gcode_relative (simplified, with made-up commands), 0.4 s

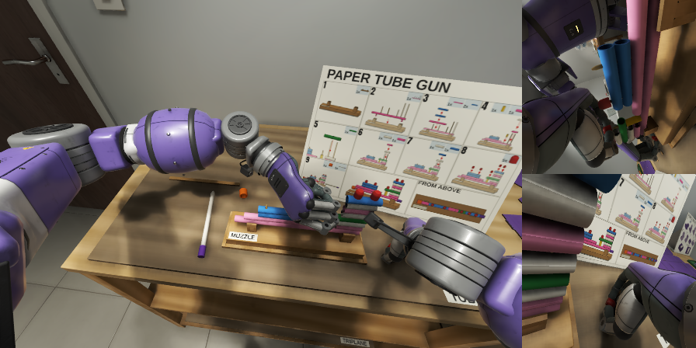R 471 -119 4, 3 7 -100, 93 -36 0, 4, tips 17 32 106, 18 60 107, 6 44 74, -10 40 66. L 420 14 127, 41 -85 -34, 90 44 -1, 2, tips 18 -34 106, 18 -57 108, 7 -44 67, -10 -41 60. Base. Head 28 46. Camera 174 38 433, 61 33 -72, 47 -88 0

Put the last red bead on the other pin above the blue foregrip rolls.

T1 G91 G1 X0.3 Y-0.1 Z0.9 A0.0 B0.0 C0.0 S1.8
T1 M100 (thumb) -0.1 1.5 -0.2
T1 M100 (index) 0.5 -1.6 -0.1
T1 M100 (middle) 0.0 -0.1 -1.5
T1 M100 (ring) 0.5 0.0 -0.9
T2 G91 G1 X-0.2 Y0.2 Z-2.5 A0.0 B0.0 C0.0 S0.2
